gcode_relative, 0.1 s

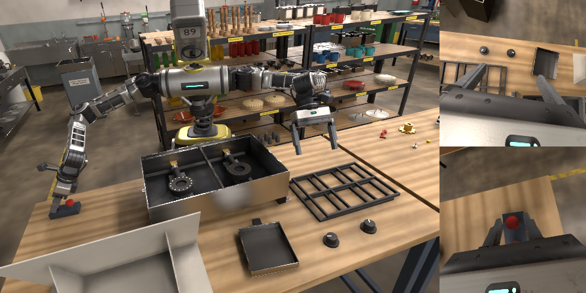R 473 -531 44, 18 -54 -82, -95 -32 0, 44. L 530 394 256, 57 10 -82, 17 -98 0, 107. Base. Camera 1240 114 689, -87 -2 -50, 1 100 -6

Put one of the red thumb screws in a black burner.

T1 G91 G1 X0.0 Y0.0 Z0.0 A0.0 B0.0 C0.0 S4.3
